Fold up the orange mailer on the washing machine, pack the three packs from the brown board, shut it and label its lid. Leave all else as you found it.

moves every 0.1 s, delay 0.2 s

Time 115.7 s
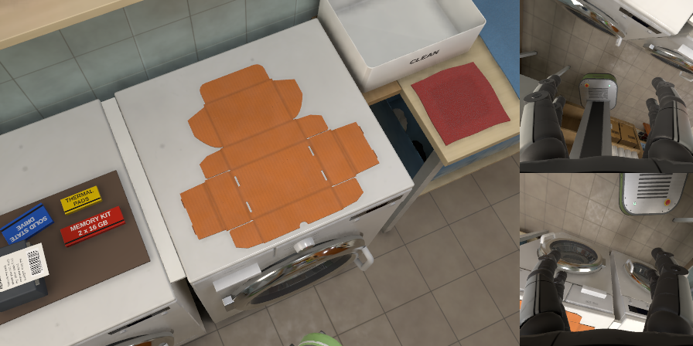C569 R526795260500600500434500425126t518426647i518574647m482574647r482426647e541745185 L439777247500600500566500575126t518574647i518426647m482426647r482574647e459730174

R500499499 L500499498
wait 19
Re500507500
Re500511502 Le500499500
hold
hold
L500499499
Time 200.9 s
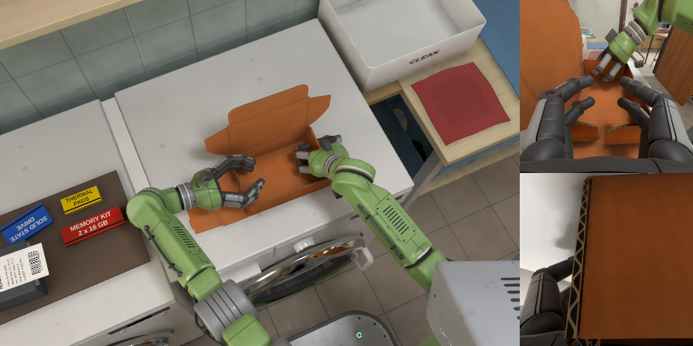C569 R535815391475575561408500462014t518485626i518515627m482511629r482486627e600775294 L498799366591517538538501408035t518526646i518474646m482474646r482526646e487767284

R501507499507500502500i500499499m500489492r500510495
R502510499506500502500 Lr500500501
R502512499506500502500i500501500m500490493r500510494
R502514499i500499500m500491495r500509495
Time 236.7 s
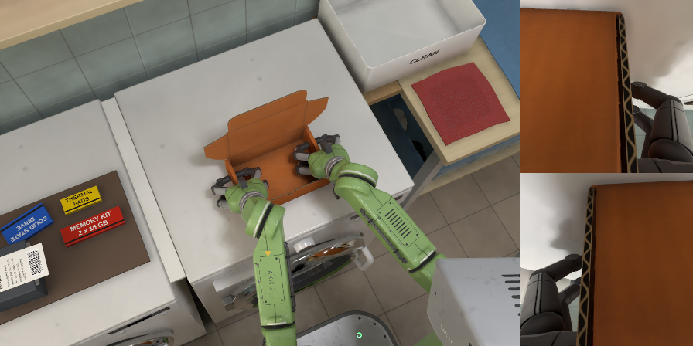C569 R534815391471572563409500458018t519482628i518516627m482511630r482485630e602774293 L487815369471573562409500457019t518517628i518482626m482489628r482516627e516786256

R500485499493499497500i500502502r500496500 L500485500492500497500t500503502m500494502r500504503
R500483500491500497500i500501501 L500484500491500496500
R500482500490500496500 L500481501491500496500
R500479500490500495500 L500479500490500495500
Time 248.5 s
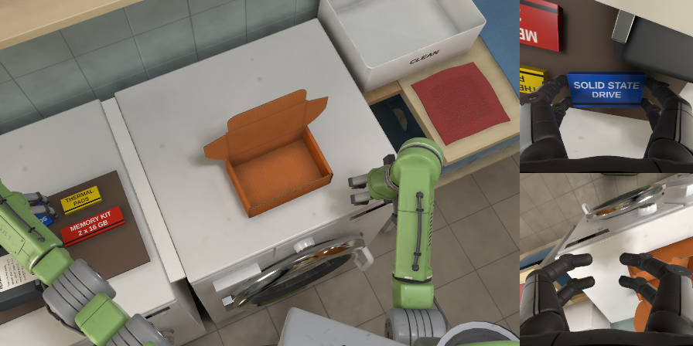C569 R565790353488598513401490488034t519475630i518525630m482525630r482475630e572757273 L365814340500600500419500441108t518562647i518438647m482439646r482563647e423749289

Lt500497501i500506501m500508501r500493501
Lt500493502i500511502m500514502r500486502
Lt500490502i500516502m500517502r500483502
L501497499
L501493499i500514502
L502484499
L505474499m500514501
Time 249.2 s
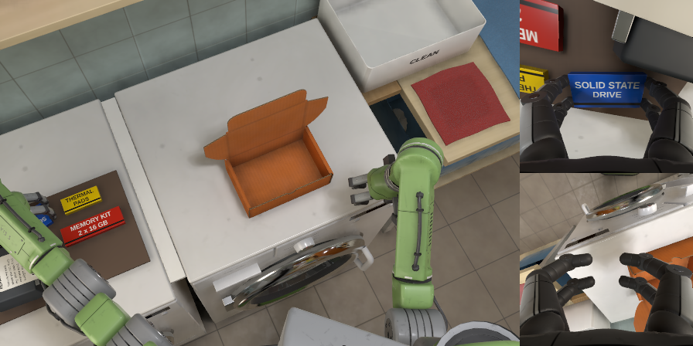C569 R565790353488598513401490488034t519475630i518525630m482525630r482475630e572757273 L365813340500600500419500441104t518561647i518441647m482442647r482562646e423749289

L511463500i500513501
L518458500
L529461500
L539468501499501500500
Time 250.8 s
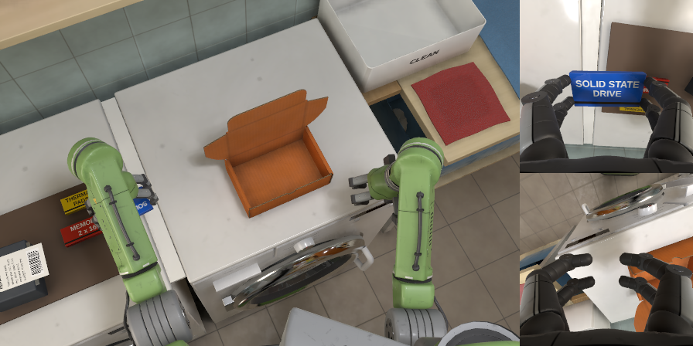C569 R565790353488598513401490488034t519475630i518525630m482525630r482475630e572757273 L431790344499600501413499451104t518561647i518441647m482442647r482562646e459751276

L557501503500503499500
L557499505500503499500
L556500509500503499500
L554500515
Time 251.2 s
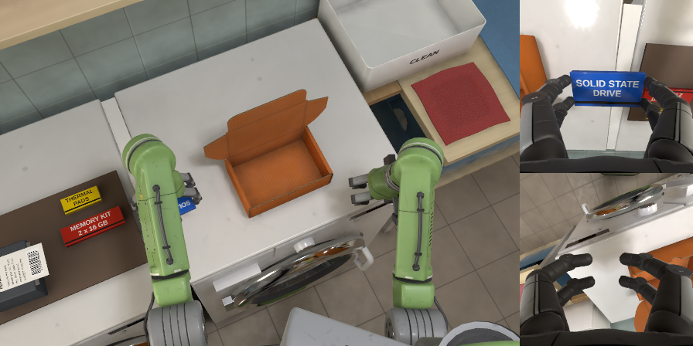C569 R565790353488598513401490488034t519475630i518525630m482525630r482475630e572757273 L454791346499600500410499456104t518561647i518442647m482442647r482562646e467750273

L552501520
L551500523
L551500524
L551500524
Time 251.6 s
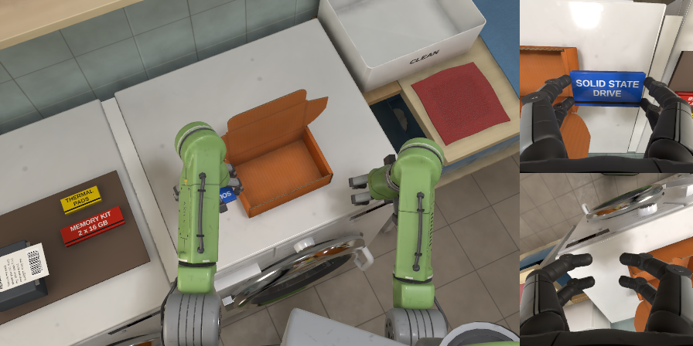C569 R565790353488598513401490488034t519475630i518525630m482525630r482475630e572757273 L477791353499600500410499457104t518561647i518442647m482442647r482562646e474748277

L550500523
L549500523i500511502r500483503
L545500523
L539500521
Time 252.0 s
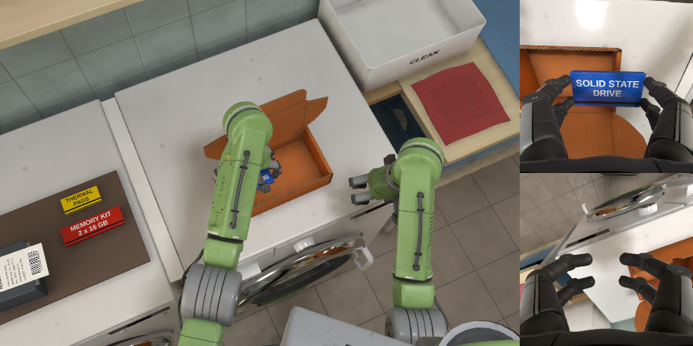C569 R566790353488598513401490488034t519475630i518525630m482525630r482475630e572757273 L498791363499600499410499457104t518561647i518442647m482442647r482562646e482744288

L529500516
L519501511
L508500505
hold
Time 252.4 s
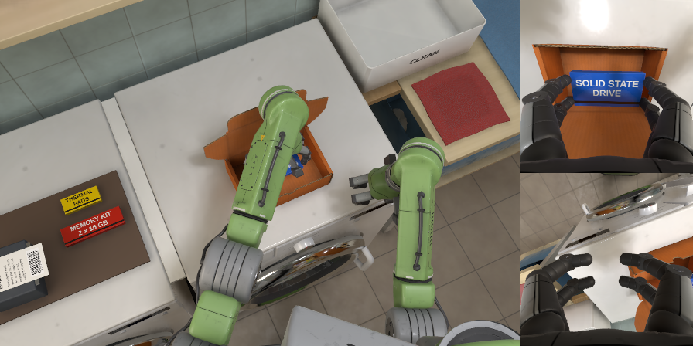C569 R566790353488598513401490488034t519475630i518525630m482525630r482475630e572757273 L513792372499600499410499457104t518561647i518441647m482441647r482561647e490739298

L499499499
hold
L499500499
L499504499
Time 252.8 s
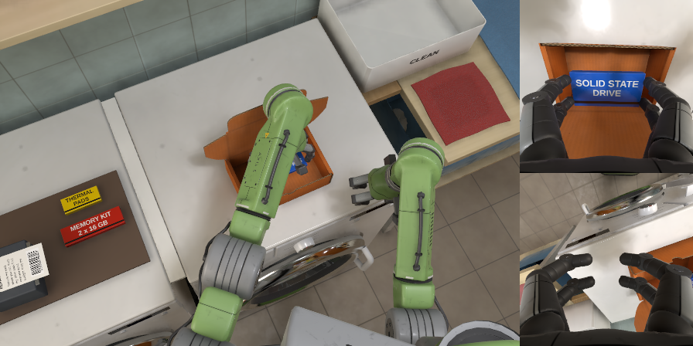C569 R566790353488598513401489488034t519475630i518525630m482525630r482475630e572757273 L514792373499600500410499457104t518561647i518441647m482441647r482561647e491739299

L500510499e500508502
L500517500e500511502
Re500500502 L500523500e500513502
L499527500
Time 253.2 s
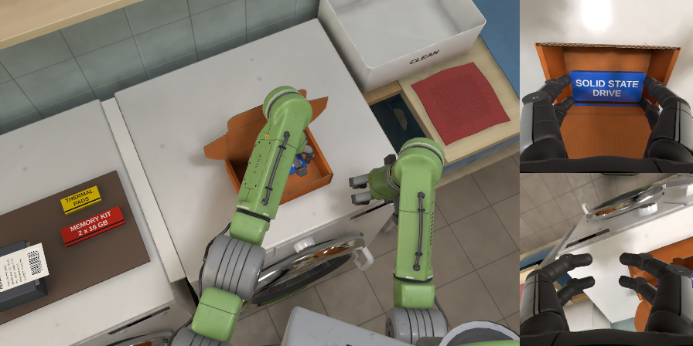C569 R566790353488598513401489488034t519475630i518525630m482525630r482475630e572757273 L514795373499600500410500457104t518561647i518441647m482441647r482561647e491740299

L500527500
L500525500
L500522499
L500518499i500512501m500516502r500484502
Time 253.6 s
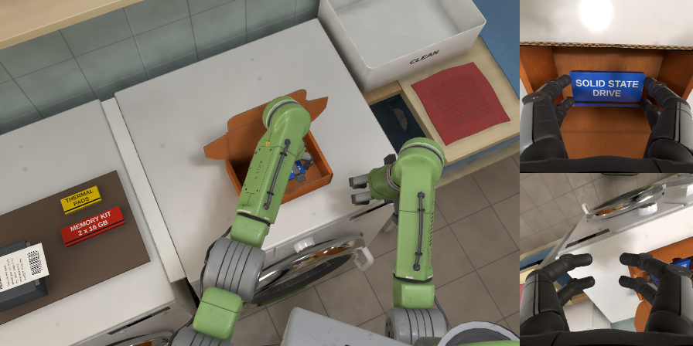C569 R566790353488598513401489488034t519475630i518525630m482525630r482475630e572757273 L514806373499600500410499457104t518561647i518441648m482441647r482561647e491746300

L500513499
L500509499
L499505498
L499504498
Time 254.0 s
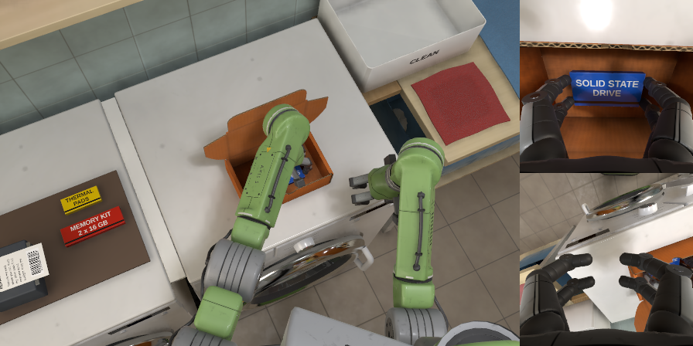C569 R566790353488598513401489488034t519475630i518525630m482525630r482475630e572757273 L515814374500600500410500457104t518561647i518441647m482441647r482561647e491749300

hold
hold
L500499499500500500500
hold
L499500499
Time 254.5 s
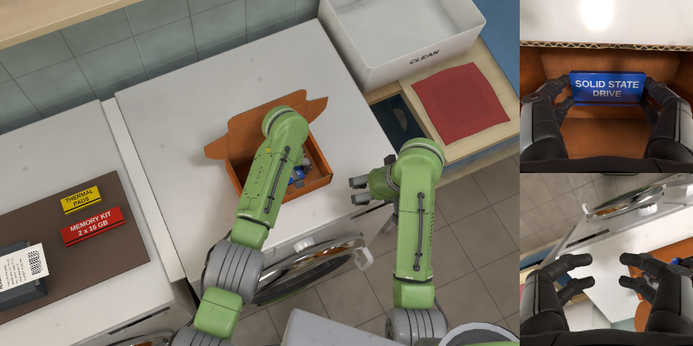C569 R566790353488598513401489488034t519475630i518525630m482525630r482475630e572757273 L515814374500600500410500457104t518561647i518441647m482441647r482561647e491749300

hold
hold
L500499499
hold
hold
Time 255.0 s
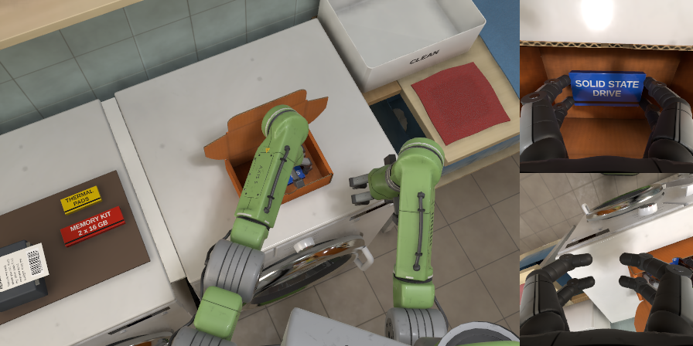C569 R566790353488598513401489488034t519475630i518525630m482525630r482475630e572757273 L515814374500600500410501457104t518561647i518441647m482441647r482561647e491749300

hold
Lt500494500i500509501m500512501r500488501
Lt500498501i500503501m500504501r500496501
Lt500501500i500499500m500499500r500501500
Lt500501500i500499500r500501500
Lt500501500i500498500m500498500r500501500
Lt500502500i500498500m500498500r500502500
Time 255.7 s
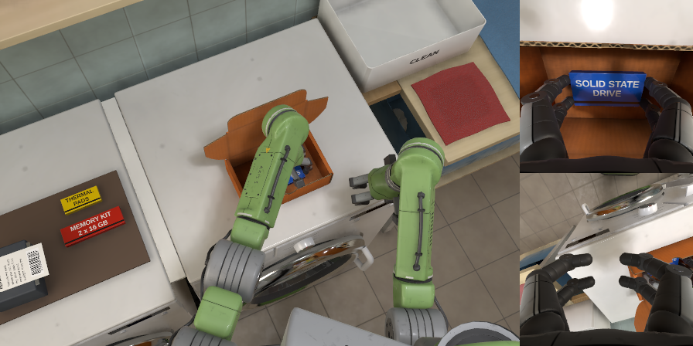C569 R566790353488598513401489488034t519475630i518525630m482525630r482475630e572757273 L515814374500600500410500457107t518562647i518440647m482440647r482563647e491749300

Lt500506500i500494500m500493500r500506500
Lt500506500i500493500m500492500r500507500
Lr500504500
hold
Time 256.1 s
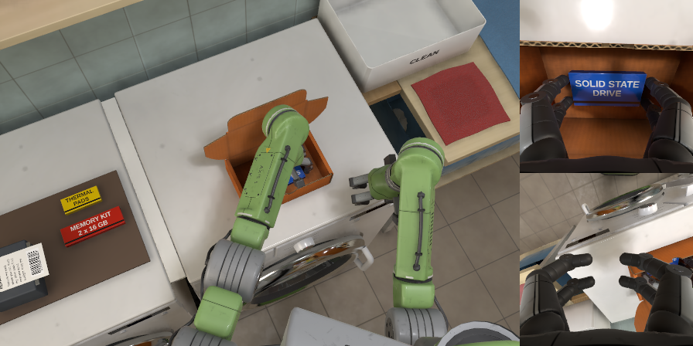C569 R566790353488598513401489488034t519475630i518525630m482525630r482475630e572757273 L515814374500600500410500457113t518566647i518437647m482437647r482566647e491749300

Li500499500r500499500
L499497498
L498494497
L499484497
L499472496
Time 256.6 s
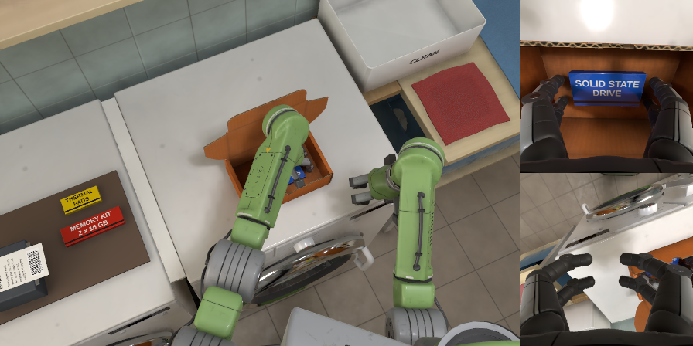C569 R566790353488598513401489488034t519475630i518525630m482525630r482475630e572757273 L515814374500600500410500457123t518570647i518431647m482430647r482569647e491749300

L497463494
L491462491
L480465487
L469472483
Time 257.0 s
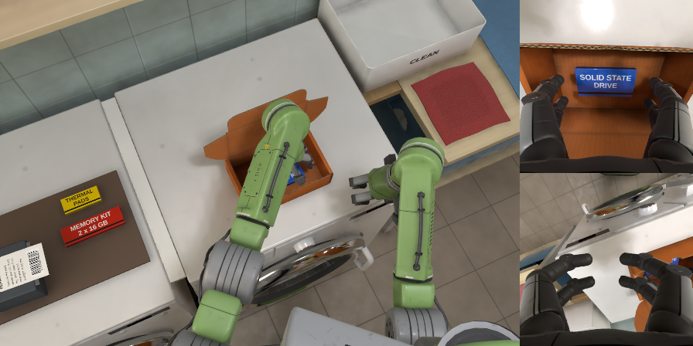C569 R566790353488598513401489488034t519475630i518525630m482525630r482475630e572757273 L514804372500600501410501457123t518570647i518431647m482430647r482569647e491746298

L459482479
L454490477
L451495475
L451498475
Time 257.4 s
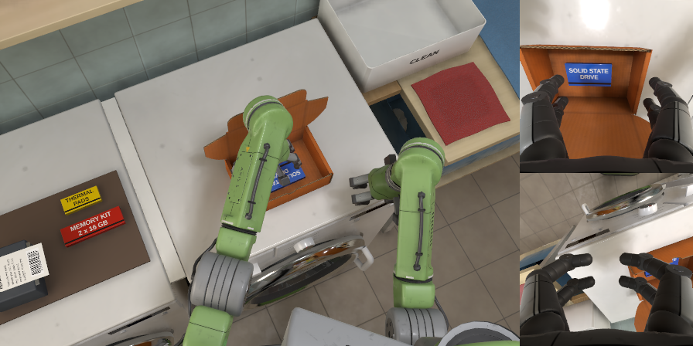C569 R566790353488598513401489488034t519475630i518525630m482525630r482475630e572757273 L503792366500600501410501457123t518570647i518431647m482430647r482569647e485743291

L451499475
Re500499501 L450500475e483510481
L450500476499500501500
L450500478
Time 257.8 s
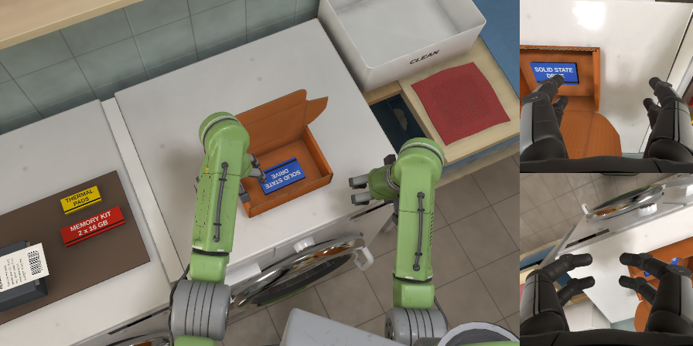C569 R565790353488598513401489488034t519475630i518525630m482525630r482475630e572757273 L483791356501600501410501457123t518570647i518431647m482430647r482569647e476746280

L449500485
L448501493
L447501500
L447501505499501501500
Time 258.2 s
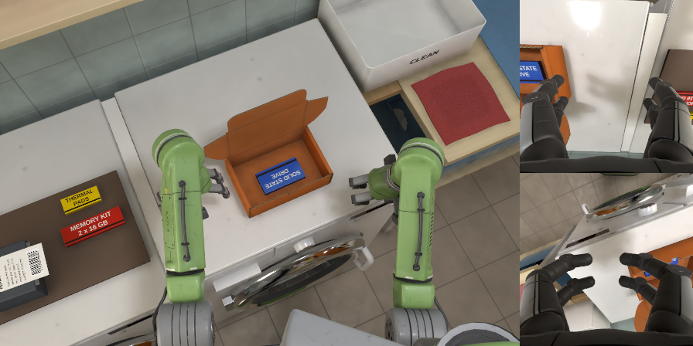C569 R566790353488598513401489488034t519475630i518525630m482525630r482475630e572757273 L463791348500600501410501457123t518570647i518431647m482430647r482569647e470749273

L447501507
L447501508
L447501507
L447500507
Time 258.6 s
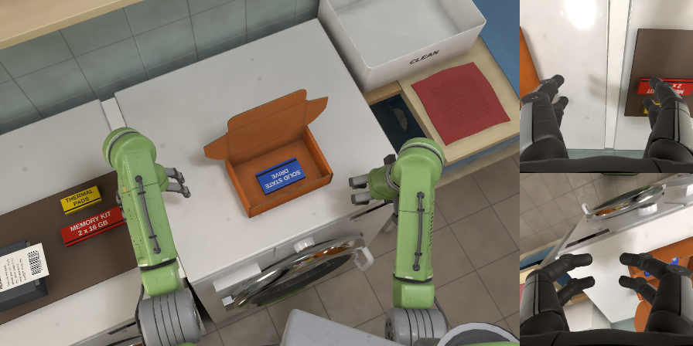C569 R565790353488598513401489488034t519475630i518525630m482525630r482475630e572757273 L441791349500600500409500458123t518570647i518431647m482430647r482569647e463748278

L447500507
L447501507501501501500
L448501508
L451500507
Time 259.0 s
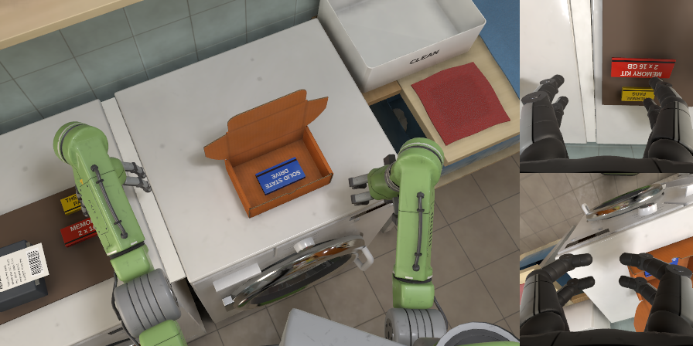C569 R565790353488598513401489488034t519475630i518525630m482525630r482475630e572757273 L418792352501600499409500458123t518570647i518431647m482430647r482569647e452747286

L461500505
L474500503
L487499502
hold
